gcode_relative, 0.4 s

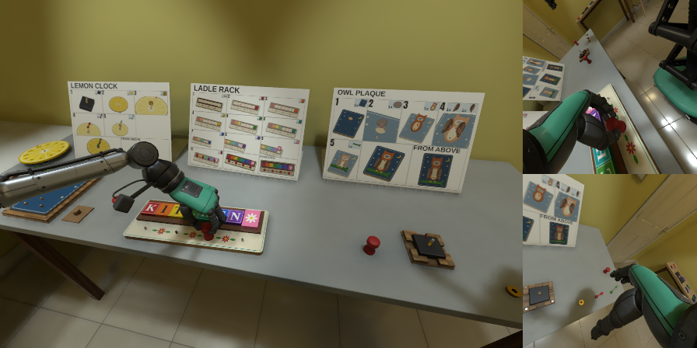R 421 -411 270, -1 0 -100, 69 -72 -1, 96, tips 15 -12 123, 21 106 124, 4 106 125, -13 107 122, -28 104 102. L 443 230 58, 3 2 -100, -3 100 2, 21, tips 17 -28 124, 23 -64 125, 6 -64 124, -10 -43 56, -22 -42 51. Base. Head 11 32. Camera 148 18 494, 76 17 -63, 20 -98 -3

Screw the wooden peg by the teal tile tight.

T2 G91 G1 X0.1 Y0.2 Z10.4 A0.1 B-0.4 C0.5 S34.7
T2 M100 (thumb) -1.6 11.0 0.0
T2 M100 (index) 0.1 -10.1 0.7
T2 M100 (middle) 0.0 -10.8 1.0
T2 M100 (ring) 0.2 0.8 2.1
T2 M100 (little) -0.5 0.6 2.3
